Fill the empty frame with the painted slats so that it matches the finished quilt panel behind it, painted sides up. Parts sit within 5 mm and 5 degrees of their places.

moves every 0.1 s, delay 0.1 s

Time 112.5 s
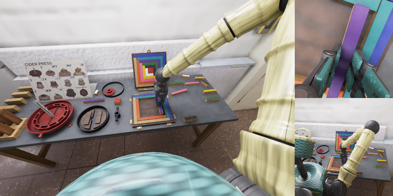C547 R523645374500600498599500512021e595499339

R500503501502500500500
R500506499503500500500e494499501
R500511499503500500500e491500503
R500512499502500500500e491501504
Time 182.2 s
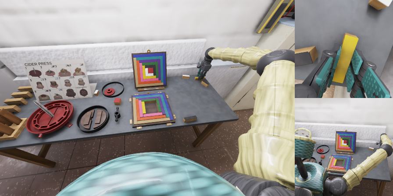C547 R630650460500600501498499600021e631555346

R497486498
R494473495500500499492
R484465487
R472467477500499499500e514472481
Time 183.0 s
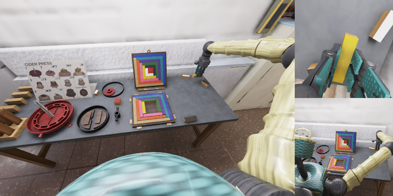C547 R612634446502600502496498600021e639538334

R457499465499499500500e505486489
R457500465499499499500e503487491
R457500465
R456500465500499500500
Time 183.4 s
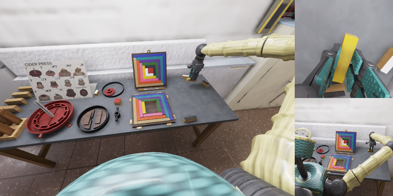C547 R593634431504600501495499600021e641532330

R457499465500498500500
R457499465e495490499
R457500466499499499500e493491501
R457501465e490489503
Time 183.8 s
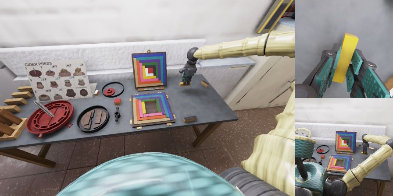C547 R575634416504600502493498600021e639526329

R457499465499499500500e488487504
R457499465499499500500e486487505
R457500465500499500500e483488507
R457500466500499499500e482488508
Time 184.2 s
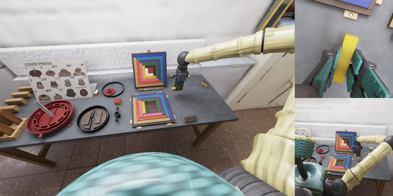C547 R557634401506600502492499600021e632520331

R458499466
R458500465499499500500
R457500466499499500500e475488511
R457499466499499500500e473489512
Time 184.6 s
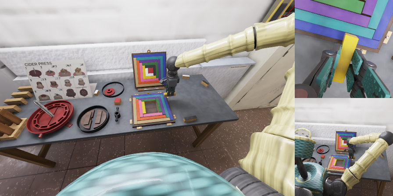C547 R538634386507600502490499600021e622514335

R458500466500499500500e470488512
R458501466500499500500e468488512
R458502466500499499500e464490514
R460505468
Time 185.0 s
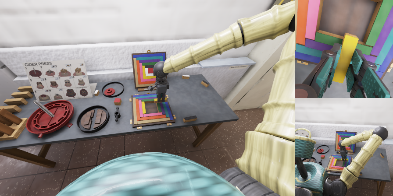C547 R520634371508600502489499599021e607508341

R471509477499499500500
R483512486
R493508494
hold
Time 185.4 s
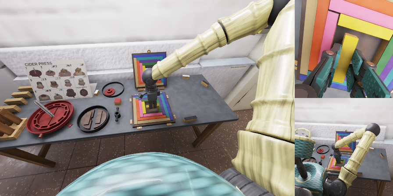C547 R509638362509600502488499599021e598507345

hold
R500500500
hold
hold
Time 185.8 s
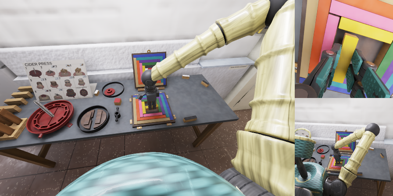C547 R509639362508600501488500599021e597508345

R500500500
hold
hold
R500500500
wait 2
R500504500
R500509500
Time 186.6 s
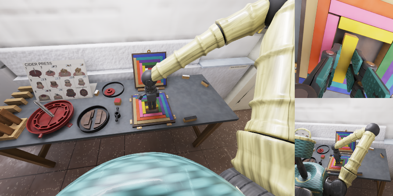C547 R509640362508600502488500599021e597508345

R499507500
R499503500500500501500
R500502500500500503500e510507500
R501504500500500505500
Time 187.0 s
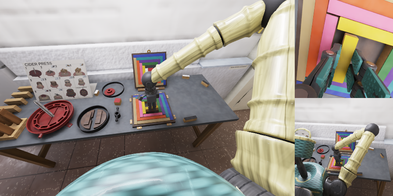C547 R509642362507600501488499599021e598510346

R502509500499500506500
R502513500499500505500
R501513500500500503500
R500510500
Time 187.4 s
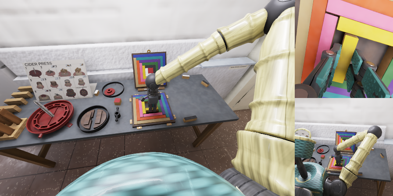C547 R510647362500600501488499599021e602514347

R500506499
R500503499500500500510
R500501500500500500505
hold
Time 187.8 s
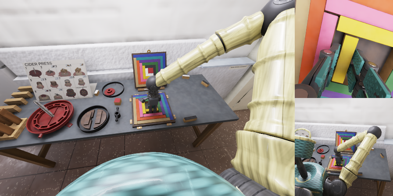C547 R510649362500600501488499599029e601515348

hold
R499499500499500500500
R500497501492500499500e506511503
R500495501485500498500
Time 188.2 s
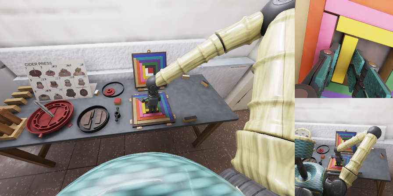C547 R510648362500600499487501599026e602515348

R501498495482500498500
R501500489483500498500
R500501489489500499500
R500500493
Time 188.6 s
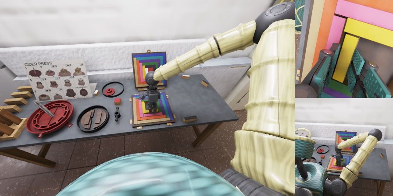C547 R510647359503596474488526596026e604524351

hold
hold
R500500499
hold
R500500499500500500504
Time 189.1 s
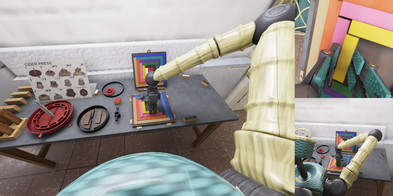C547 R510647358503596473488527596026e604524351

R500498501
R500495502e502500499
R500487500e505496496
R504480498501499500500e510490491
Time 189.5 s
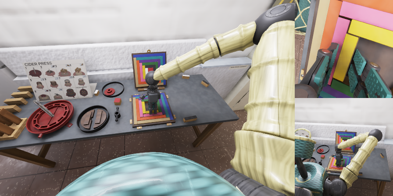C547 R510646359503596473488527596030e606523350

R518474495504499500500e523484480
R533473493505499500500e538483470
R544480491505498501500e546489465
R548489491505498500500e549496464
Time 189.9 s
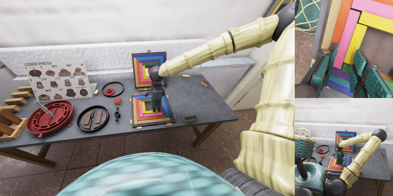C547 R520635356502598479486521597030e620517338

R549495491506498500500e550503463
R550497490506498500500e551507460
R551499490505498500500e551512457
R551501490505498500500e551517454
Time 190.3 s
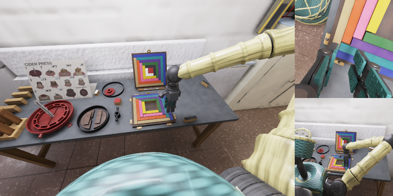C547 R542633352501599488483512598030e643520320

R550502491505498500500e551523451
R550503490506498500500e550531447
R547507491505499500500e547538448
R543511492505499500500e540543451
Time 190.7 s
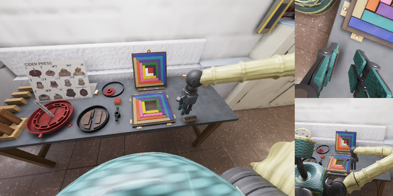C547 R564634348500600496480504598030e666534297

R529515495e527536468
R514517497502499499500e510520489
R504513499e501505500
R500505499e500501501
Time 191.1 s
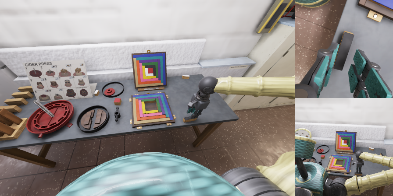C547 R574641346499600500479500598030e673545288

hold
hold
R499509500500501500500
R498518499
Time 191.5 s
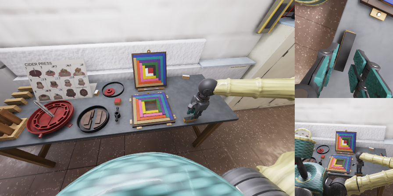C547 R574642346500600501479499598030e672545289

R498519499
R499515500
R500509500
hold
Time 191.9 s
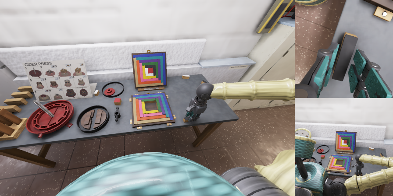C547 R574650346500600500480500598030e671545293

hold
R499499500500500500497
hold
hold
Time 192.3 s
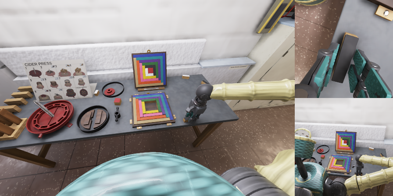C547 R574650346500600500480499598027e671545293

R500500499500500500488
hold
hold
R499500500
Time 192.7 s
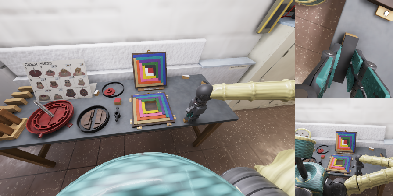C547 R574650346500600500480499598021e671545292

R499498500500501500492
R499489501500503500500
R497480501500506499500e501495496
R492475503500511499500e496489502
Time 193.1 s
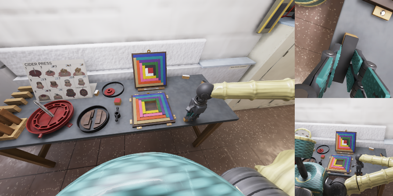C547 R573645346500600501484499599021e671544291

R487476505500516499500
R482480508500518499500
R478484510500518499500
R476489511500518499500
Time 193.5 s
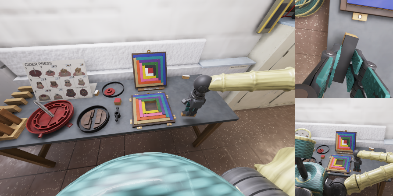C547 R566636349502600500510499599021e664533299

R475492511500519499500e474476528
R474494511500519500500e474481527
R474495511500518500500e471482527
R474497511499518500500e471482526
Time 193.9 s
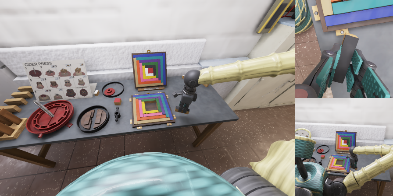C547 R555634354503600499538499593021e652523311

R473498511500519500500e471484525
R474499512500519499500e471487525
R474499512500518499500
R474500511499518500500
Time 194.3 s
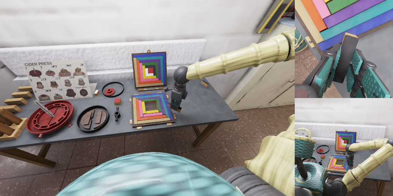C547 R544633359504600498562499578021e638516323

R474500511499518500500
R474500511500519500500
R473500512500519500500e472493518
R473500512500518500500e473496518
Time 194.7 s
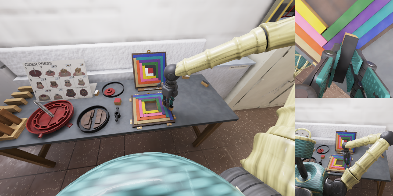C547 R532633364504600496582500557021e625512331

R474501511499518500500e473496516
R474500511499518500500e473495515
R474501511499519500500e474496514
R474503511500518500500e473497514
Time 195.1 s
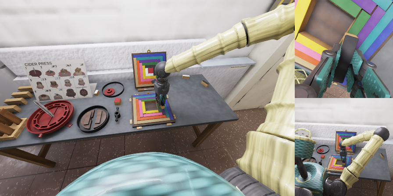C547 R521634369503600493595500532021e613510338

R476505510500517500500e474499513
R482508508500513500500e480501511
R489510504500507500500
R496506502500503500500
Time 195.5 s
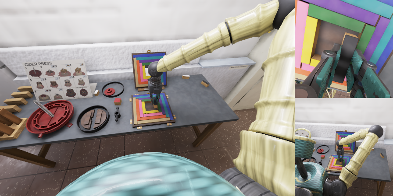C547 R513637373502600492599499514021e603510343

hold
hold
hold
hold
R498505499501500501500
